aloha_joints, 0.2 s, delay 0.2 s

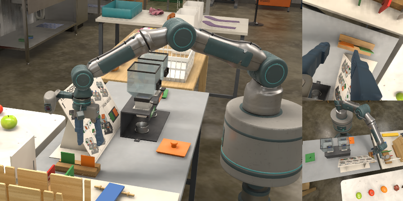R joints -38 63 56 3 60 117, 606 461 124, -1 5 -100, 99 17 0, 61. Torso joints 203. Base. Camera -145 1697 888, 34 -86 -38, -92 -38 4
[-0.661, 1.096, 0.971, 0.050, 1.050, 2.040, 0.68, 0.203, 0.000, 0.000, 0.000]

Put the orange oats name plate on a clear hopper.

[-0.660, 1.130, 0.973, 0.056, 1.001, 2.034, 0.68, 0.203, 0.000, 0.000, 0.000]
